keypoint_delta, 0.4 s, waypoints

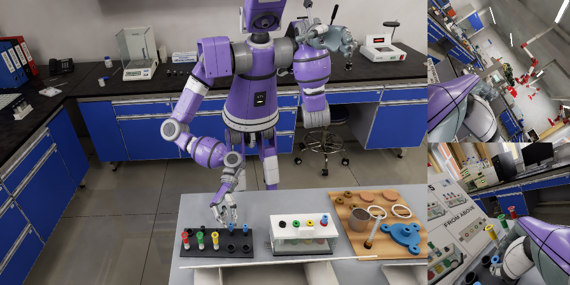R 4 760 601, 33 57 -75, -91 0 -40, 3, tips 15 34 124, 16 59 126, 7 44 69, -10 40 61. L 251 202 687, -58 -7 -81, -81 4 58, 96, tips 15 12 123, 21 -106 124, 4 -106 125, -13 -107 122. Base. Camera 1670, -4 58 82, 100 7 0

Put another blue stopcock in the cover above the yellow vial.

R521439495497500499505500503t501511496i501489496m500500496r500501496 L500500500 B500500500
